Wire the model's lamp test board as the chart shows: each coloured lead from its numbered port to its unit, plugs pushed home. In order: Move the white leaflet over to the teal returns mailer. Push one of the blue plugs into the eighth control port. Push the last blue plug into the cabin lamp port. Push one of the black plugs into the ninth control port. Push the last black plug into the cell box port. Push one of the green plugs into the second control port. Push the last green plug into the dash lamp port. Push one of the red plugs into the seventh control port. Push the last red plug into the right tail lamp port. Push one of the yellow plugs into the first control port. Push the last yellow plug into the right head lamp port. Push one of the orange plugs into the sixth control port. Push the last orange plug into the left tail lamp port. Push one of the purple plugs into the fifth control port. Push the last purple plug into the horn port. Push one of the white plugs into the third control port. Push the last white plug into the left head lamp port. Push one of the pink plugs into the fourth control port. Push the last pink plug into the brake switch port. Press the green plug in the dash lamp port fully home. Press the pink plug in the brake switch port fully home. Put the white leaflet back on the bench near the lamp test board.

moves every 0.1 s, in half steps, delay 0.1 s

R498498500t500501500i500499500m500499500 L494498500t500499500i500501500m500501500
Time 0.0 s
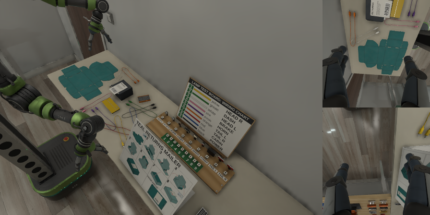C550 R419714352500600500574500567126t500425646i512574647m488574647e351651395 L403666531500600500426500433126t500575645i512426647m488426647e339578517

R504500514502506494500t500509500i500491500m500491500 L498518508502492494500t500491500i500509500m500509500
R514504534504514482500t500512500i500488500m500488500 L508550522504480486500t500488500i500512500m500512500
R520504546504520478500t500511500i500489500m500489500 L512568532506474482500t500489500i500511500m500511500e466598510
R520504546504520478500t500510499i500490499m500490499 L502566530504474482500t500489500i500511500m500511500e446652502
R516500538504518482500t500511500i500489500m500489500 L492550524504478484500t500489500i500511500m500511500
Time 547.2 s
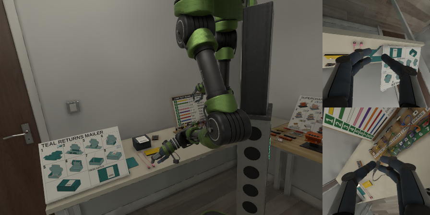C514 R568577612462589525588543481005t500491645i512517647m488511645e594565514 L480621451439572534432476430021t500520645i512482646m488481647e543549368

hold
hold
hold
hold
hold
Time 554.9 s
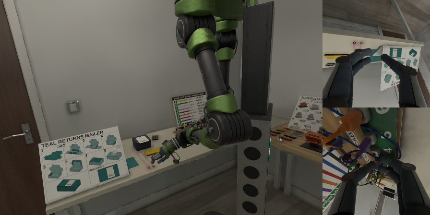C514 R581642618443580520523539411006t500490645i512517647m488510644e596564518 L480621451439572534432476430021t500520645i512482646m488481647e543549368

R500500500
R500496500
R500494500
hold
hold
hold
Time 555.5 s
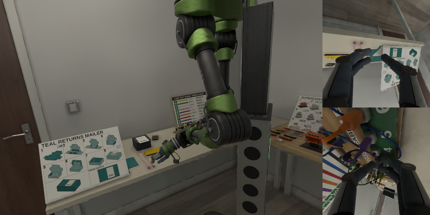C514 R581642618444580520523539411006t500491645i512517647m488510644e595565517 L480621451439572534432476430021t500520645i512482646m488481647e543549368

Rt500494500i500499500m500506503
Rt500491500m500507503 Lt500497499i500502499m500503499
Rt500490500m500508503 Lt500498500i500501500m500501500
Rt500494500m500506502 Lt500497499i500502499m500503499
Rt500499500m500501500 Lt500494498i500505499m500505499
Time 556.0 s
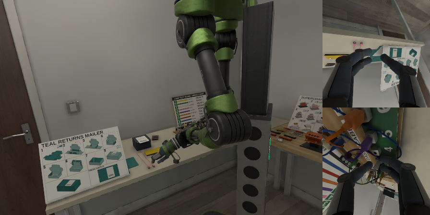C514 R581641618444580520523539411017t500482645i512516647m488516647e595564517 L480621451439572534432476430018t500518645i512483646m488483646e543549368

R499500498t500502500m500499499 Lt500500501i500500501m500500501
Rm500498499 Lt500502501i500499501m500499501
R503492497
R507484496
R513468494 Lm500499500
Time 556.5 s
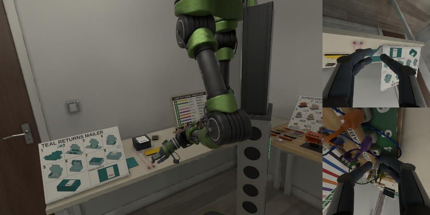C514 R581641618444580520523539411016t500483645i512516647m488516647e595565517 L480621451439572534432476430017t500518645i512483647m488484647e543549368

R521450492
R530424489
R536408487 L500500500498502501500
R528416488498496501500 L500502508487508500500
R514434490498492501500 L501504516477516499500
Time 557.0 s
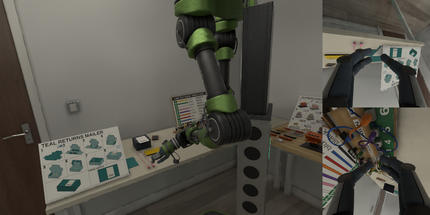C514 R586629617444580521523539411016t500483645i512516647m488516647e594565513 L480621451439572534432475431018t500518645i512483647m488483647e543549368

R500452494498488501500 L501506525466524498500
R493462498500486500500 L500506527462526497500
R491466498500484500500 L499504525460528497500
R491468498502482499500 L499504523460526497500
R489470499501480498500 L498502521460526497500
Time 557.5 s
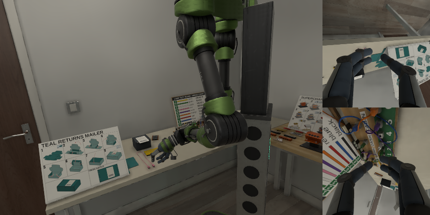C514 R586619616442580515530539413016t500483645i512516647m488516647e594565512 L480623456445580525422463449018t500518645i512483647m488483647e542552372

R489470499503480497500 L497502520457526496500
R489470499503478495500 L497502518457526496500
R489472497503478495500 L496502516457526496500
R489474497501478496500 L496502516458526498500
R489474499503478495500 L496502514458526498500
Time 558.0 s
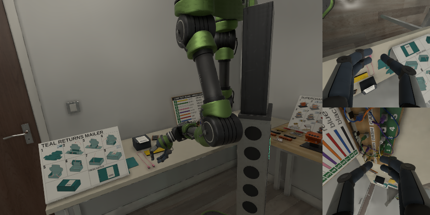C514 R584614615443582509543539419016t500483645i512516647m488516647e595565515 L479623459451587510414454476018t500518645i512483647m488483647e541555378

R489474499503478495500 L494502514459526495500
R489476499502476493500 L494502514459526495500
R489478497502476493500 L492500515459524495500
R489478499502476493500 L492500515459526495500
R489478499502478493500 L492500515459526495500
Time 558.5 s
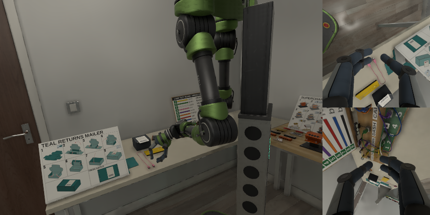C514 R582609615446584501557538427016t500483645i512516647m488516647e596564519 L478624462454588493411454505018t500518645i512483647m488483647e540557384

R489478499502478493500 L490502515458526494500
R489478497502478493500 L490502515458526494500
R491478497502480493500 L488502516458526494500
R491480497502480493500 L486502517458526494500
R493480496502480493500 L485500519458526494500
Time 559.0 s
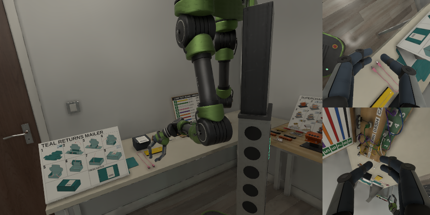C514 R580606615450587495569536437016t500483645i512516647m488516647e597564523 L476624465455586476413463532018t500518645i512483647m488483647e539560391

R491478498503482495500 L483502520458526494500
R493478498503482495500 L483500520460526493500
R493478496501484496500 L481502520460528493500
R494478495501484496500 L481502520460528493500
R494478493501486496500 L479502521460528493500
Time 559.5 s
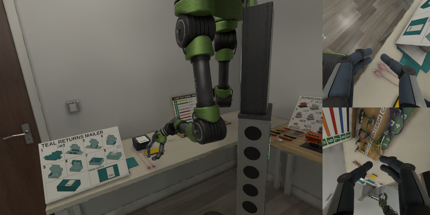C514 R578602614454588490577534446016t500483645i512516647m488516647e597563526 L473625469453579461419480556018t500518645i512483647m488483647e537562399

R494478493503486495500 L479502521460528493500
R496476493503488495500 L480502523462528490500
R495476491503488495500 L480502523462528490500
R497474488503488495500 L479502521462528490500
R497474488503488495500 L481502520462530492500
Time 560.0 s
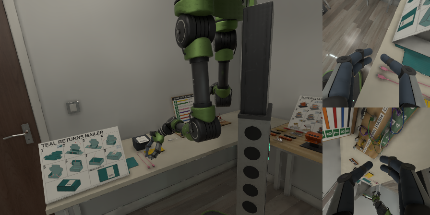C514 R577598614458590488583532454016t500483645i512516647m488516647e597563528 L468625473449570450431502572018t500518645i512483647m488483647e535564408

R498474486505488496500 L483502520462530492500
R498474486505488496500 L484504517464528492500
R499480488 L489502512474520495500
hold
hold
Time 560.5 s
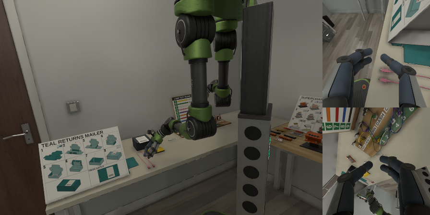C514 R577593612462592488587531461016t500483645i512516647m488516647e597563528 L465626477443560444445523581018t500518645i512483647m488483647e533565414

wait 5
L499498496
hold
hold
L501500496
hold
hold
B500498497
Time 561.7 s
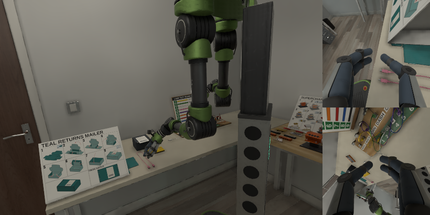C514 R577593611462592487587531461016t500483645i512516647m488516647e597563528 L465625476442559444446524581018t500518645i512483647m488483647e533565415

B501492486
B501483472
B501474457
B501466444
B501460433
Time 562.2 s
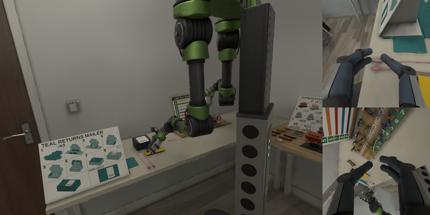C514 R594593617461592491583531454016t500483645i512516647m488516647e605563532 L471626492438560450454524585018t500518645i512483647m488483647e533565423

B500456426
B500455423
B500455423
B500457427
B500460433
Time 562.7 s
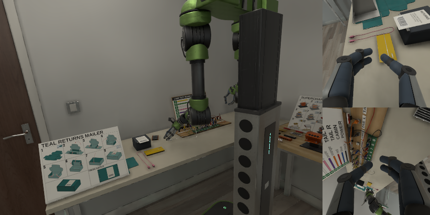C514 R651593626460592501568531433016t500483645i512516647m488516647e638563540 L499625538426559467478524594018t500518645i512483647m488483647e540565453

B501466443
B501474455
B501483469
B500491485
hold
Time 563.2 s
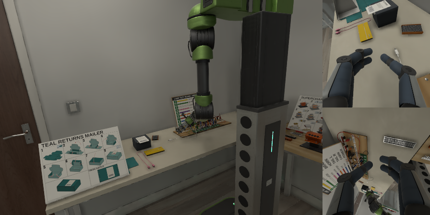C514 R687593623460591508556531423016t500483645i512516647m488516647e662563540 L523625562422559480494524597018t500518645i512483647m488483647e550565473

hold
hold
hold
hold
hold
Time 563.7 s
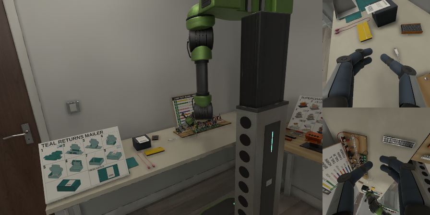C514 R686593623461592508556531423016t500483645i512516647m488516647e663563540 L522626561422559480494524597018t500518645i512483647m488483647e551565474

hold
hold
hold
L458512512502500491500
L419524528503500482500
